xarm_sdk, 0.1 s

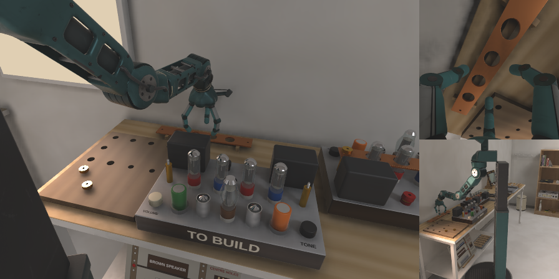R 527 -355 64, 0 0 -100, -90 44 -1, 84, tips 0 -50 152, 44 25 153, -44 25 153. Base. Camera -251 -203 497, 83 -19 -52, -21 -98 2
arm.set_servo_cartesian([527.0, -355.0, 64.0, -179.7, -0.2, -116.2])
arm.set_gripper_position(482)
arm.move_thumb(0.0, -49.9, 152.4)
arm.move_index(43.6, 25.2, 152.6)
arm.move_middle(-43.6, 25.2, 152.7)
base.move(0.0, 0.0, 0.0)

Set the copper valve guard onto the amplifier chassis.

arm.set_servo_cartesian([527.1, -354.6, 60.6, -179.7, -0.2, -116.2])
arm.set_gripper_position(486)
arm.move_thumb(0.0, -50.9, 152.4)
arm.move_index(44.0, 25.3, 152.6)
arm.move_middle(-44.0, 25.3, 152.7)
